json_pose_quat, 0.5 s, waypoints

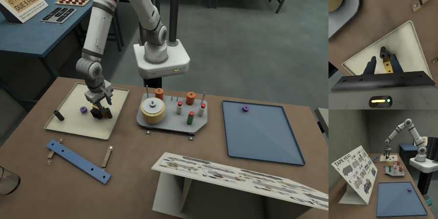R 433 -332 99, 0 0 -100, 63 -78 0, 40. Base. Camera 980 -186 721, -59 16 -79, 24 97 2
{"arm": {"position": [0.433, -0.332, 0.099], "rotation": [0.000, -0.943, -0.332, 0.001], "gripper": 0.040}, "base": [0.000, 0.000, 0.000]}

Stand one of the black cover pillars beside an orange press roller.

{"arm": {"position": [0.434, -0.331, 0.062]}}
